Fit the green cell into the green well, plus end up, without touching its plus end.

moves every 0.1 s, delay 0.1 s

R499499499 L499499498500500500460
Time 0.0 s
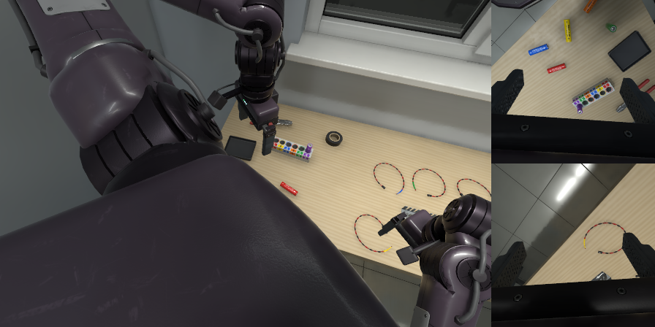C558 R584649280500600500455500589110e544623204 L505626347500600500455500589110e438524339

L496506499502498498460
R500499498 L490516501504496495460
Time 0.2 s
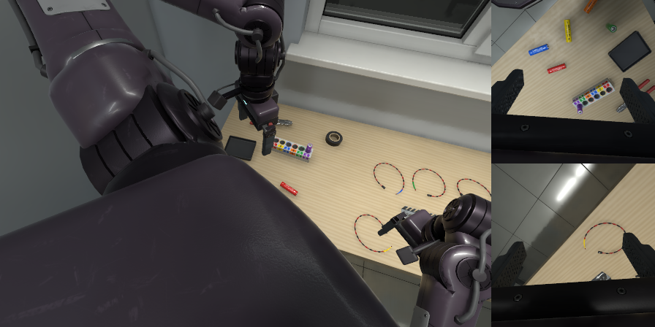C558 R584648281500600500455500589110e544623204 L505626347500600500455500589110e438524339

L485526503506494493500
L481533504508492491460
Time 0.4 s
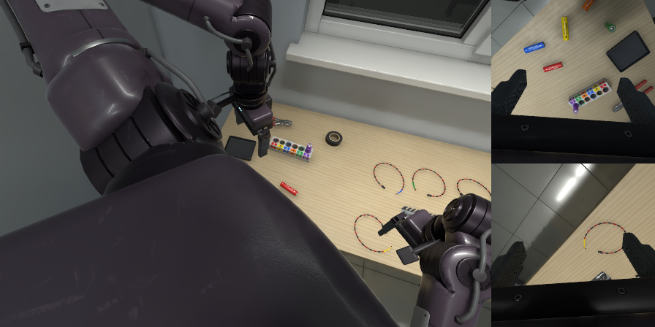C558 R584648280500600500455500589110e544623204 L502631348504600504452499588096e437522337

L480537504509490489460
L479538504510489488469
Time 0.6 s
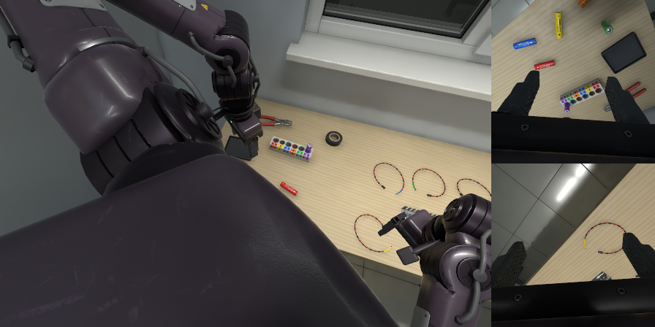C558 R584648280500600500455500589110e544623204 L498639349511599511446497584067e435520334

R500500499 L478538505510489489500
L478539505510490489500
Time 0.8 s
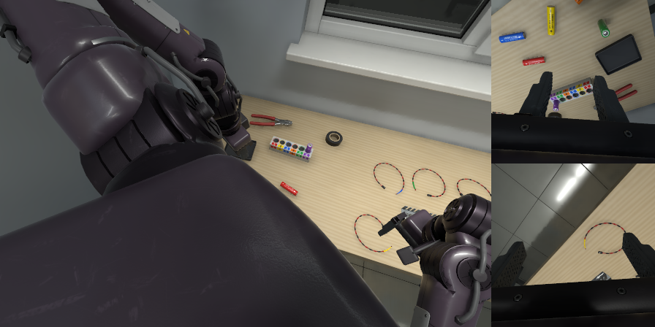C558 R584648280500600500455500589110e544623204 L493648350518597519438496579043e435520333

L478539506510490489500
L478539507510490489500
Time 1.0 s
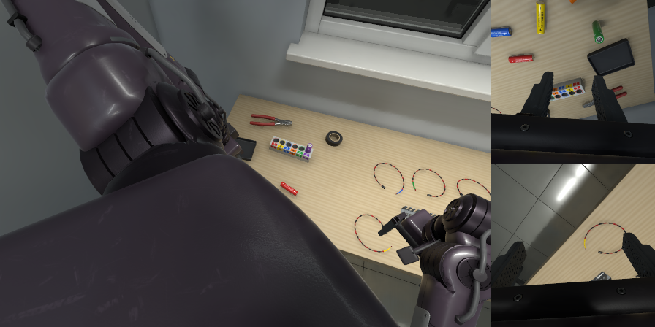C558 R584649281500600500455500589110e544623204 L489657352524593527432496573043e435523336

L481539507510490489500
L484539507510490489500
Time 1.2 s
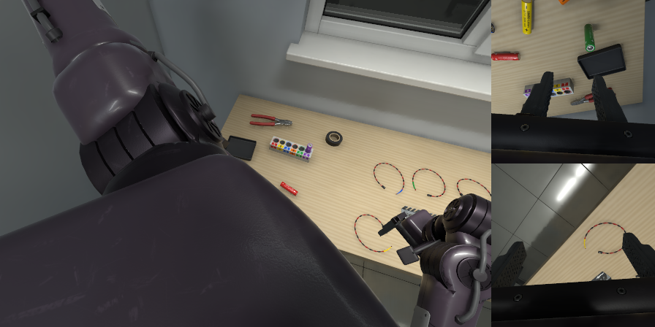C558 R584649281500600500455500589110e545623204 L484665353529589536426496568043e436530340

L489537507509491490500
L494533507508492492500
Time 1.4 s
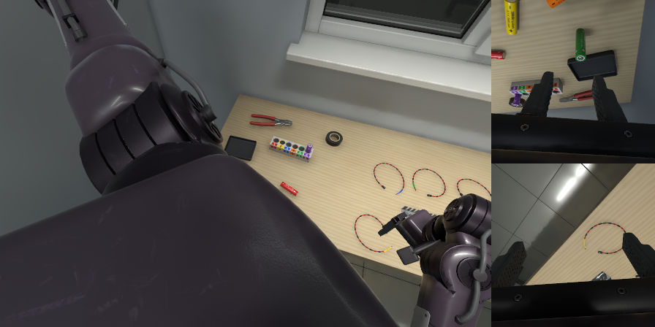C558 R584649280500600500455500589110e545623204 L481674355532584544421498562043e440541345

L498527505506494494500
L501522504504497495500
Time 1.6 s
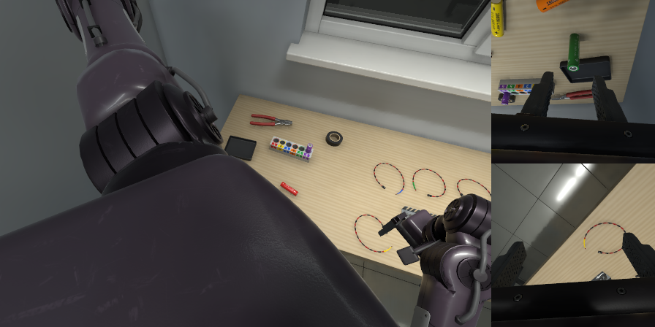C558 R584649280500600500455500589110e545623204 L480681357534579550418499557043e444553348

L502514502503498497500
L501505500
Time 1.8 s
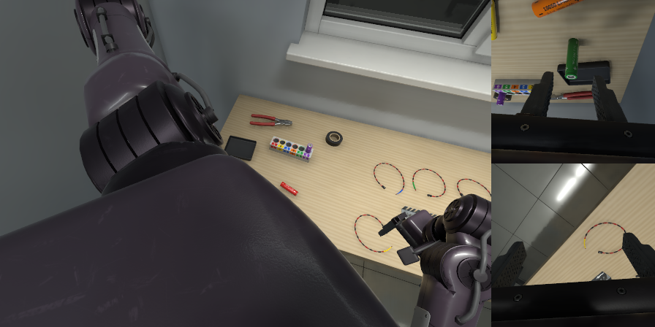C558 R584649280500600500455500589110e544623204 L480685358536577553417500556043e446561349

L500500499
hold
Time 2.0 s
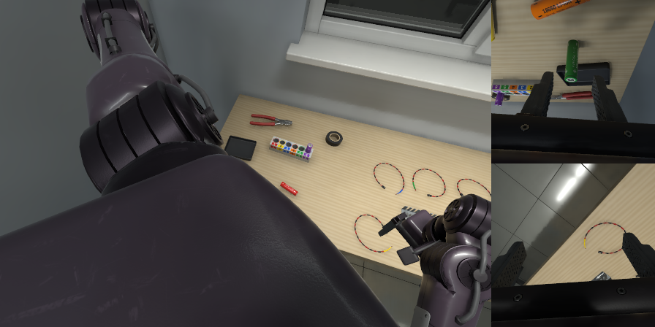C558 R584649280500600500455500589110e544623204 L480686359535576554416500555043e447563349

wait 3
L499499498
hold
hold
L500500499
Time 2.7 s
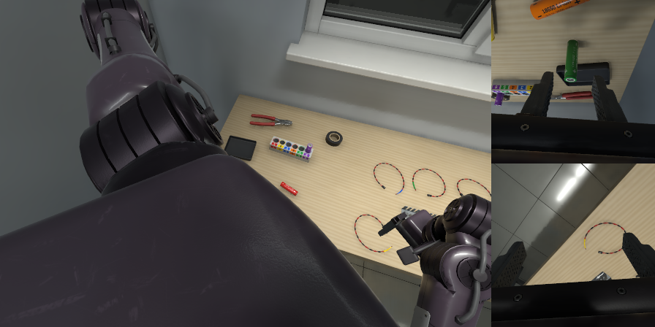C558 R584649280500600500455500589110e544623204 L480686358535576554416500555043e447563349

L504507504
L509516509
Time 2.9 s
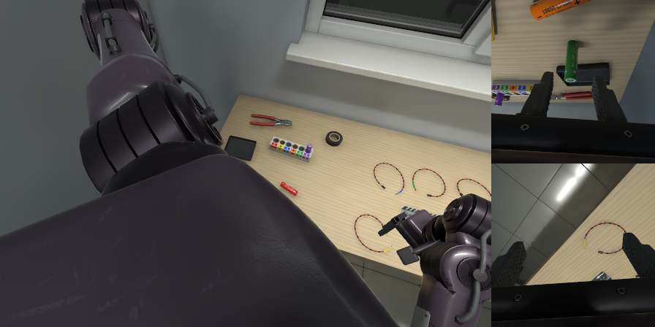C558 R584649280500600500455500589110e545623204 L481686359535577554416500555043e447563349

L511520512
L510519513500500500487
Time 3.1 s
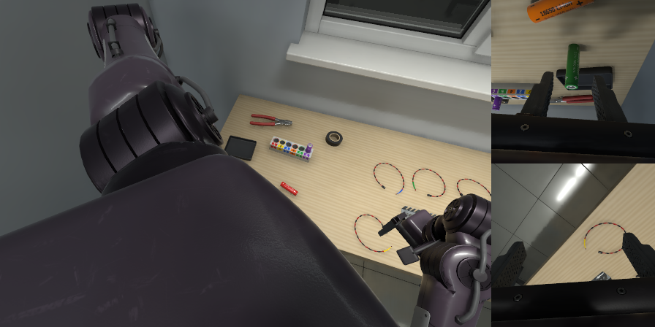C558 R584649280500600500455500589110e545623204 L483691362535576554416500555043e448566350

L507516510
L505511506
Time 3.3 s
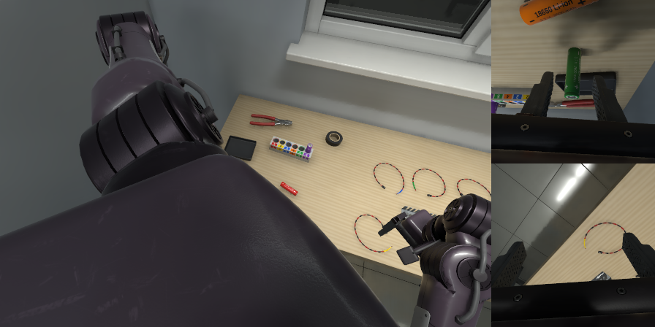C558 R584649280500600500455500589110e544623204 L485695364536576554417500555043e450569349

L502505503
hold
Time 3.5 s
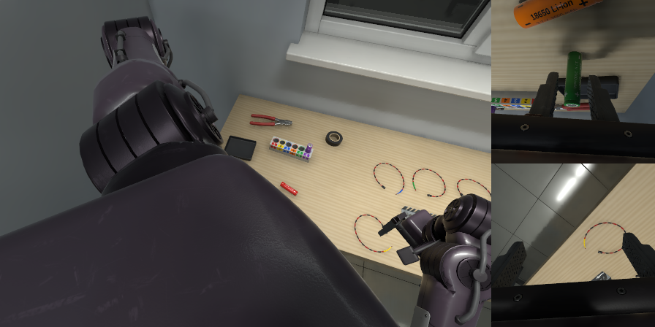C558 R584649280500600500455500589110e544623204 L486697366536576554417500555030e451571349

hold
L499499499500500500469
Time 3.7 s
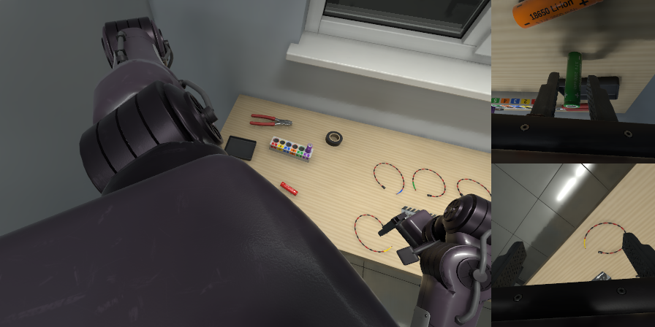C558 R584649280500600500455500589110e544623204 L486697366536577554416500555030e451571349

hold
hold
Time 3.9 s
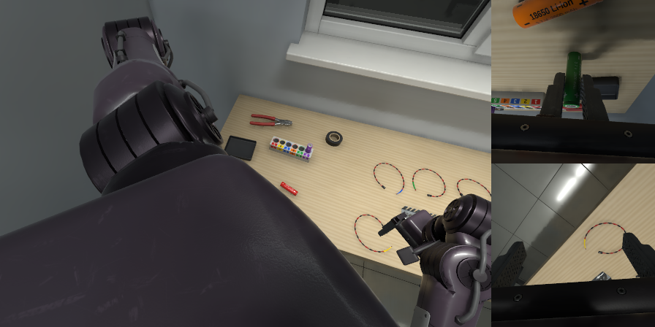C558 R584649280500600500455500589110e544623204 L486697366536577554416500555018e451571349

hold
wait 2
L500488498
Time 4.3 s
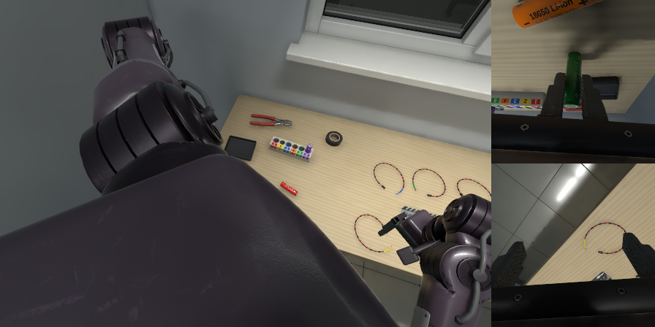C558 R584649280500600500455500589110e544623204 L486697366536577554417500555017e451571349

L501476499500501500500
L509470501500505500500
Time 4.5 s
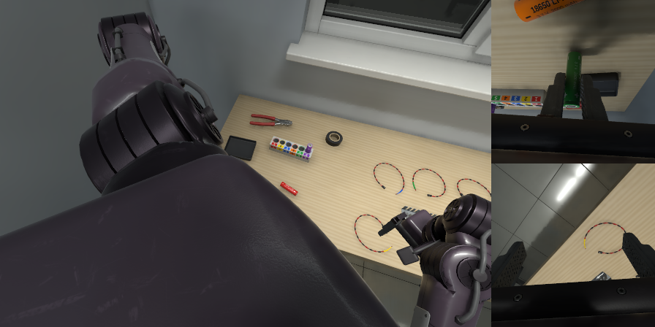C558 R584649280500600500455500589110e544623204 L486694366535577554417500555017e451570349

L518470504500509500500
L528479508500514500500
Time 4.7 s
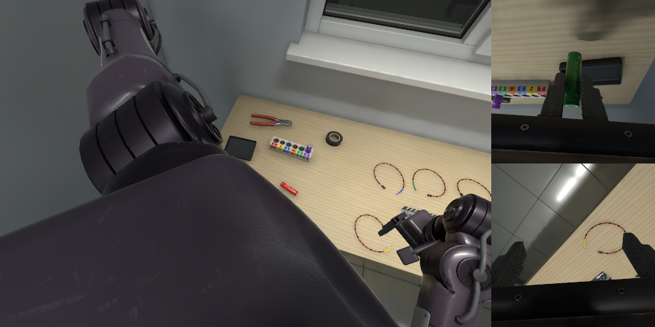C558 R584649280500600500455500589110e545623204 L489688367538577552419500559017e448563350

L534491511500517500500
L537498512500518500500
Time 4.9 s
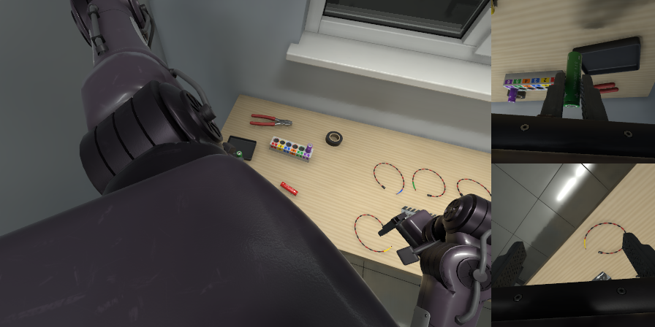C558 R584649280500600500455500589110e545623204 L495684369543577547427500568017e446558350

L538499513500518499500
L538499512500518499500
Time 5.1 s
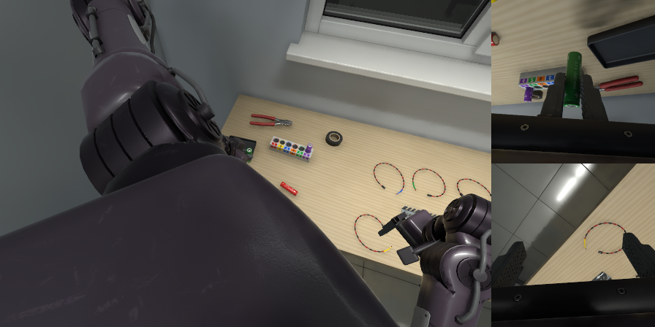C558 R584649280500600500455500589110e544623204 L504684372550577541437500578017e447558350

L537499511500518500500
L537499511500518500500
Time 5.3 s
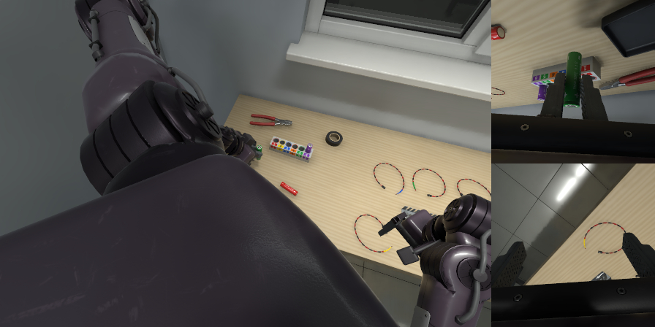C558 R584649280500600500455500589110e544623204 L512684375555577533448500586017e448559350

L538499511500518500500
L538499511500518500500
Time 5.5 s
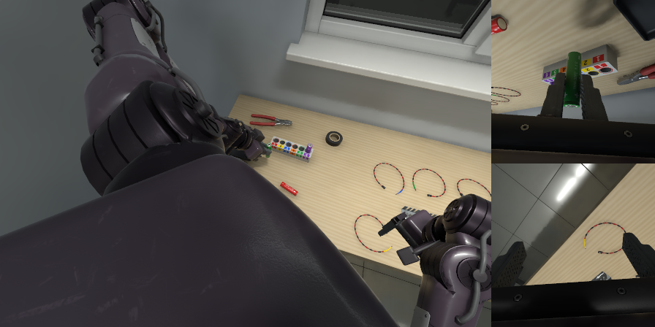C558 R584649280500600500455500589110e544623204 L520685378559577525461500592017e449561351

L538499512500518500500
L537499512500518500500e523515505
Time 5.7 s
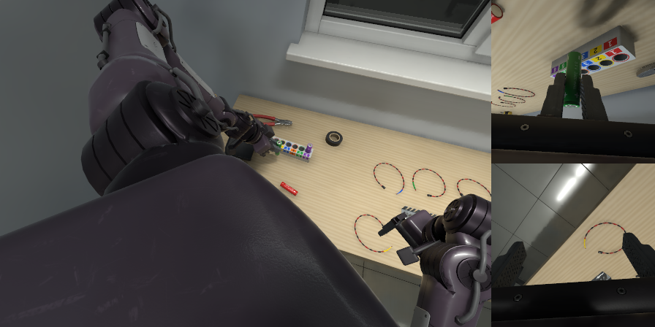C558 R584649280500600500455500589110e544623204 L529685381562577517474500596017e452564351

L537499511500517500500e527515505
L534499510501512500500e527514504
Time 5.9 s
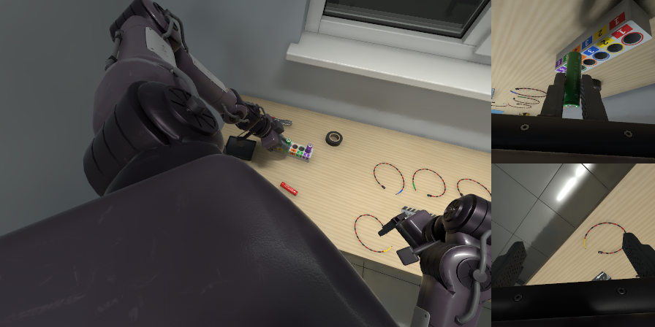C558 R584649280500600500455500589110e544623204 L537685384564577508487500599017e457567352

L528500508501507500500e523513502
L522499507500503500500
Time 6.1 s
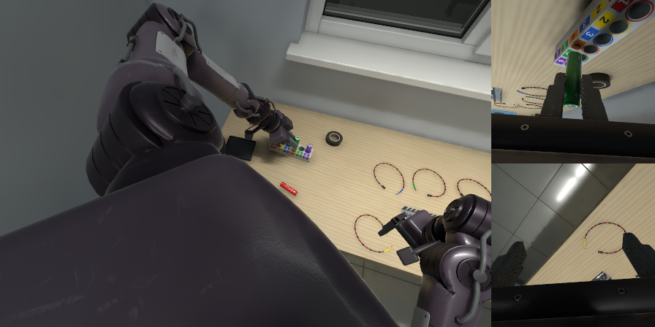C558 R584649280500600500455500589110e544623204 L544685386564576503495500600017e462570353

L516498504
L509498501
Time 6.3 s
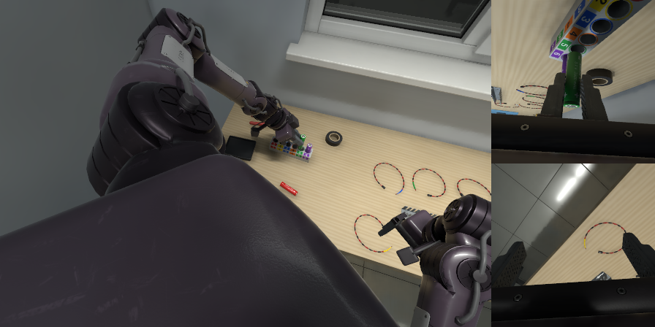C558 R584648280500600500455500589110e544623204 L549685388564577501497500600017e466572353

hold
hold
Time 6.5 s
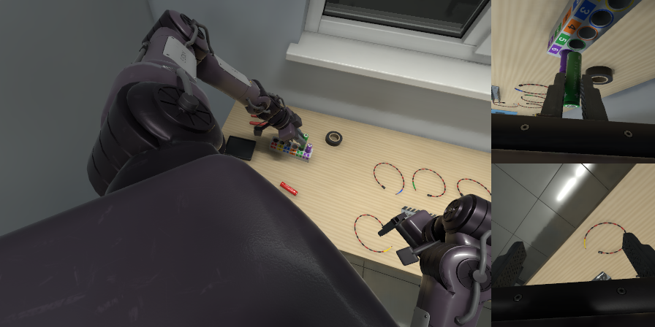C558 R584648280500600500455500589110e544623204 L550685388564577502497500600017e467573353

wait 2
L500499499
L499501500
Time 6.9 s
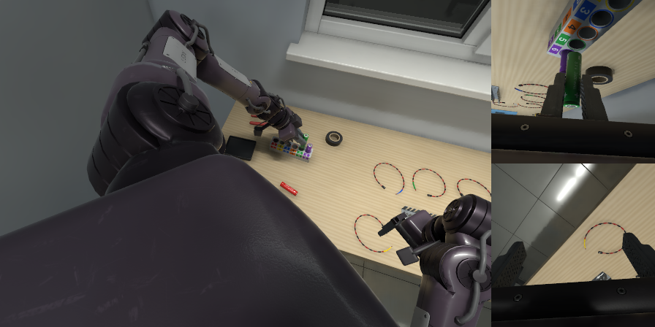C558 R584648280500600500455500589110e544623204 L550685388564577502497500600017e468573353

L499503500
L499504499
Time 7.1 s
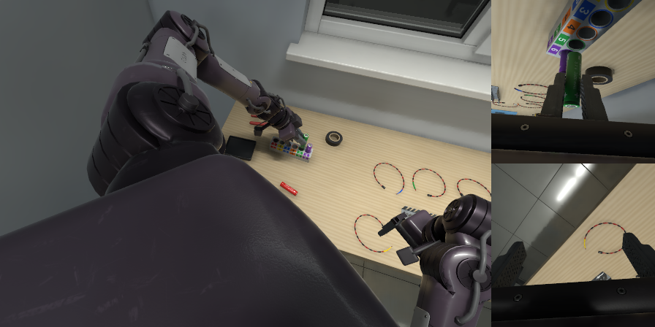C558 R584648280500600500455500589110e544623204 L550685388564577502497500600017e468573353

L499504499
L499504499
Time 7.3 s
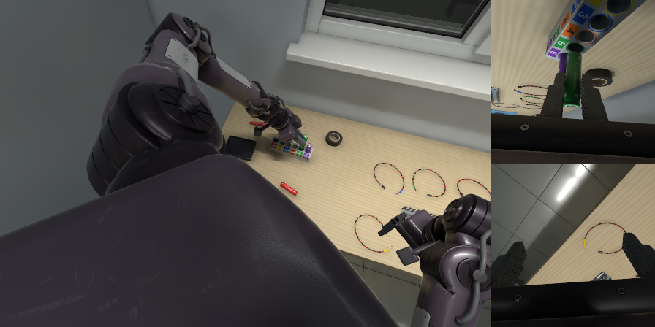C558 R584648280500600500455500589110e544623204 L550687388564577502497500600017e468574353

L499504499
L499504498
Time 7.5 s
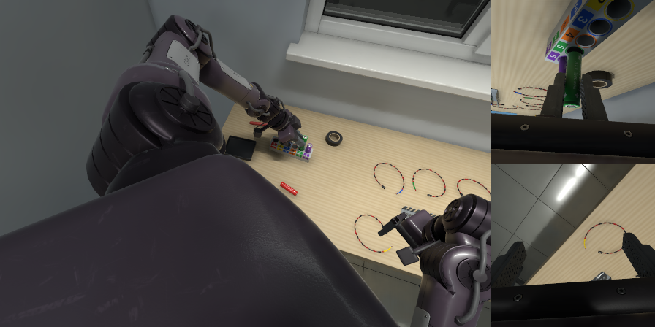C558 R584648280500600500455500589110e544623204 L550688388564577502497500600017e469575353

L500505498
L500505499
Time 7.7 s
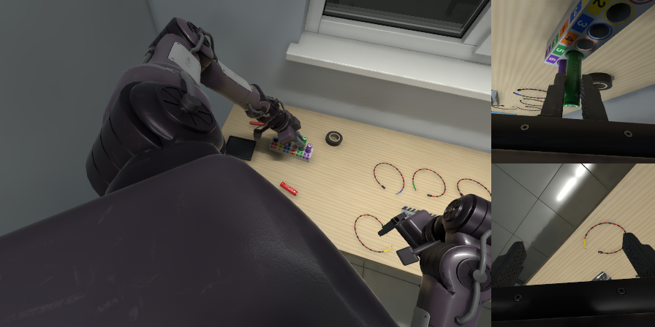C558 R584648280500600500455500589110e544623204 L550689388564577502497500600017e470576353

L499504499
L500503498
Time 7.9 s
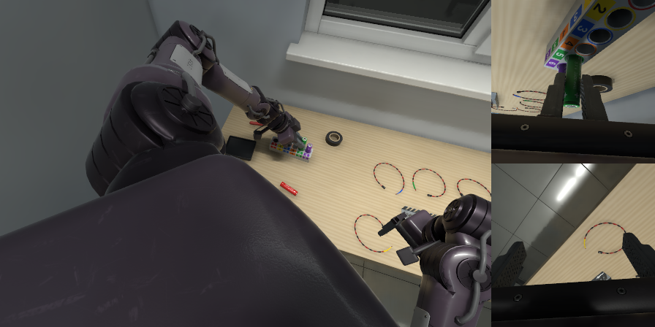C558 R584648280500600500455500589110e544623204 L550691388564577502497500600017e470577352

L500504499
L499504499
